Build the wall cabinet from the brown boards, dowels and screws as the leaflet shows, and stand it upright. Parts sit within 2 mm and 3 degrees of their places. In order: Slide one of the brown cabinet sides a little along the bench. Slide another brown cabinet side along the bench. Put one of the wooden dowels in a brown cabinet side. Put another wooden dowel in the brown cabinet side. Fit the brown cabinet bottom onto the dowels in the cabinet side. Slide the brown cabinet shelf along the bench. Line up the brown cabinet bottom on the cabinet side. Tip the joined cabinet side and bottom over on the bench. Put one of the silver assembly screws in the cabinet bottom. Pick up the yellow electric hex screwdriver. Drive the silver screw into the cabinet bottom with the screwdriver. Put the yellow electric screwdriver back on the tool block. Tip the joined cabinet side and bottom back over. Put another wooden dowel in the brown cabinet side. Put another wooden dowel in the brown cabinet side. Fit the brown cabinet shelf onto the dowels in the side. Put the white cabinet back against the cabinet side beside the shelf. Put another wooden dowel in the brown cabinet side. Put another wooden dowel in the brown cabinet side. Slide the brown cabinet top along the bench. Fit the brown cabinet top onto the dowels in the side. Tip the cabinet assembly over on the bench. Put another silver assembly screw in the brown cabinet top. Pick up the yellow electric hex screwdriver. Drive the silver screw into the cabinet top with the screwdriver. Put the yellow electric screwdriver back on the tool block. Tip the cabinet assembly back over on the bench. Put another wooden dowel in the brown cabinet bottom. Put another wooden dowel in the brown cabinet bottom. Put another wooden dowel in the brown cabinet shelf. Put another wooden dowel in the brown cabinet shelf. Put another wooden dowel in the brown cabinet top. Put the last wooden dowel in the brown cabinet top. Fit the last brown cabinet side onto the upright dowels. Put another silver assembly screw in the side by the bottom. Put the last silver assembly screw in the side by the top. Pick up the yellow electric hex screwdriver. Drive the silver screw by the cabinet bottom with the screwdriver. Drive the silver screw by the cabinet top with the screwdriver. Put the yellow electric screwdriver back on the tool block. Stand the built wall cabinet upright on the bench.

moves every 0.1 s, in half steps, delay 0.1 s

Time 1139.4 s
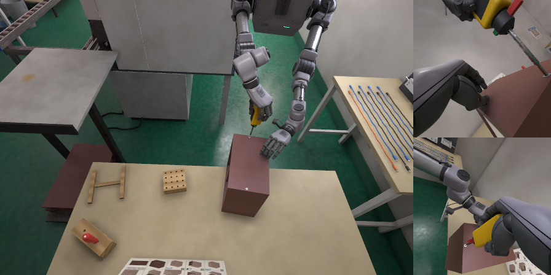C553 R564659410501600500580499440029t488522618i522559622m505572625r486581622l468566609e556640496 L572692379448566446546575548014t515467623i522438625m505438625r488437622l468436610e634657490

hold
hold
Lt496530502
hold
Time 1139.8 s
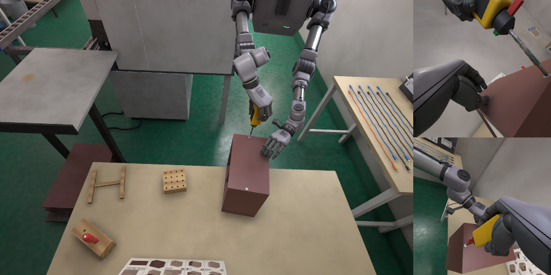C553 R564659410502600500580499440029t488522618i522558622m505572625r486581622l468566609e556640496 L572692379448566446546575548014t515467623i522438625m505438625r488437622l468436610e634657489

hold
hold
hold
hold
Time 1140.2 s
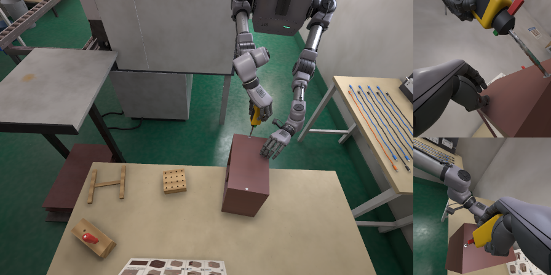C553 R564659410502600501580499440029t488522618i522558622m505572625r486581622l468566609e556640496 L572692379448566446546575548014t515467623i522438625m505438625r488437622l468436610e634657489

R500508503
R499514504
R499518504 Lt496531502
R500522506
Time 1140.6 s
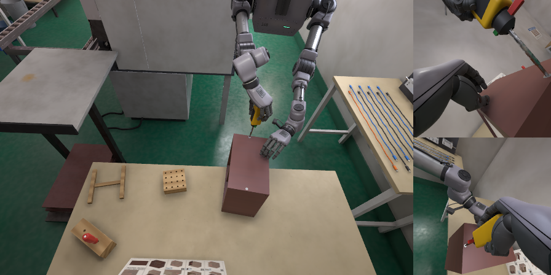C553 R564659410502600500580499441029t488522618i522558622m505572625r486580622l468566609e556640496 L572692378448566446546575548015t515467623i522438625m505438625r488437622l468436610e634657490

hold
R499524507
R499526507 Lt495530502
Rt532556473i499482491m500481493
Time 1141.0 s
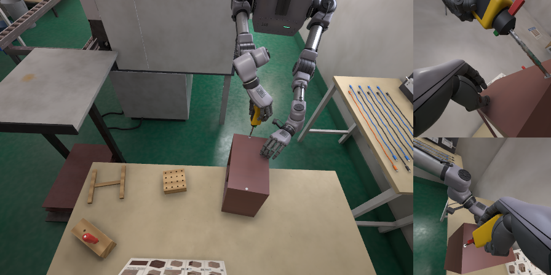C553 R564660410501600499580499440029t488522618i522558622m505572625r486580622l468566609e556641496 L572692378448566446546575548015t516468624i522438625m505438625r488437622l468436610e634657490

Lt495529502
R499528507
hold
R499526507 Lt494530501
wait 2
Lt494529501
Lt494528501
hold
Lt495527501
Lt495527501
hold
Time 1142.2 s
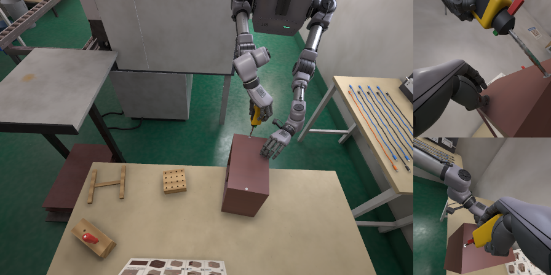C553 R564660410501600499580499440029t488522618i522558622m505573625r486580622l468566609e556641496 L572692378448566446546575548014t515467623i522438625m505438625r488437622l468436610e634657490

hold
hold
R498528506
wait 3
R498526509
hold
R499528507 Lt496527503
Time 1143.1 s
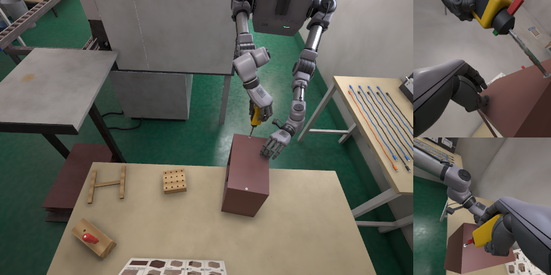C553 R564660410501600499580499440029t488522618i522558622m505573625r486580622l468566609e556641496 L572692378448566446546575548014t515467623i522438625m505438625r488437622l468436610e634657489

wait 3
R499526507
hold
hold
Lt495528502
hold
hold
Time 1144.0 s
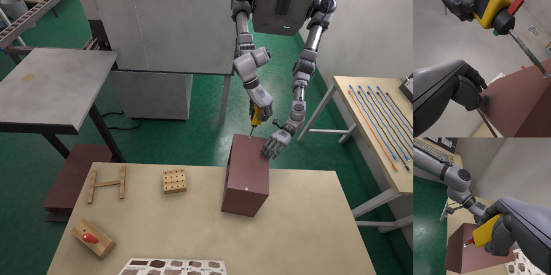C553 R564660410501600499580499440029t488522618i522558622m505573625r486580622l468566609e556641496 L572692378448566446546575548014t515467624i522438625m505438625r488437622l468436610e634657490

R500522506
R500518503 Lt496528502
R502514501
R502508501
R503504500 Lt496529502
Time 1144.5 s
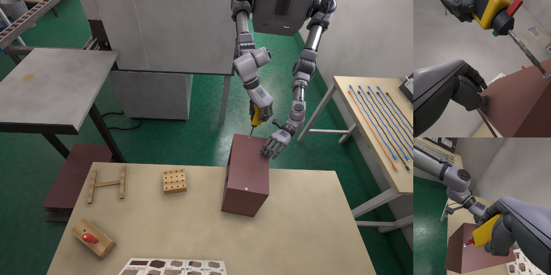C553 R564659410501600500580500440029t488522618i522558622m505573625r486580622l468566609e556640496 L572692378448566446546575548014t515467624i522438625m505438625r488437622l468436610e634657490

R503500497
R501500498500504500500
R500500503500498500500 Lt497529502
R499500504499492502500
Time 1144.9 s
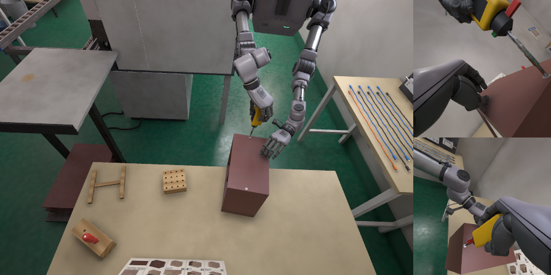C553 R564659410501600501582500442029t488522618i522559623m505573625r486581622l468566609e555637495 L572692379448566446546575548014t514467624i522438625m505438625r488437622l468436610e634657489

R499500504499486502500
R499500504500484500500 Lt498530502
R499502504498482499500t530555473i498478489m500480493
R499502504497484500500
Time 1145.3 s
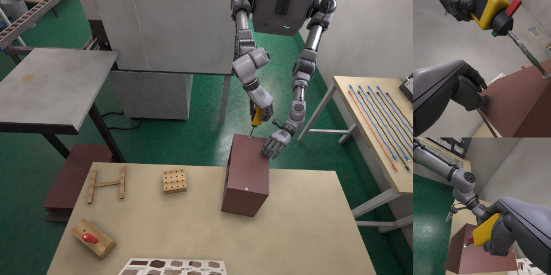C553 R564659410501600501589500454030t492522619i522562623m505573625r486581622l468566609e553633494 L572692379448566446546575548014t515467624i522438625m505438625r488437622l468436610e634657489

R500502503499488502500t527555473i498476488
R500500503
R500496503
R502492504t526555473 L505518509t498530502
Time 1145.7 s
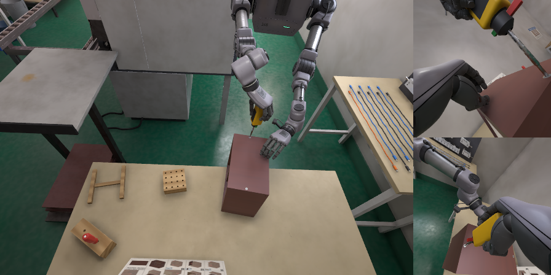C553 R563659410500600501591500458030t492522619i522562623m505573626r486581622l468566609e553631493 L572692379448566446546575548014t515467624i522438625m505438625r488437622l468436610e634657489

R502488501 L504512508
R502486501 L502508507
R502482501t525554474 L503506505
R502476501
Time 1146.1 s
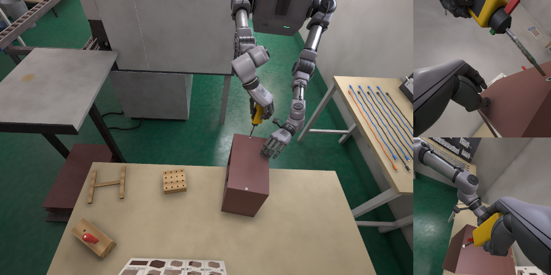C553 R563656410500600501591500458030t491523619i522562623m505573626r486581622l468566609e553630493 L572690378448567446546575548021t515474625i522438625m505438625r488437622l468436610e634657490

R502472501 Lt498522500
R502474501 L502514507t498519500
R500482503 Lt498517500
R500490503 Lt498515501
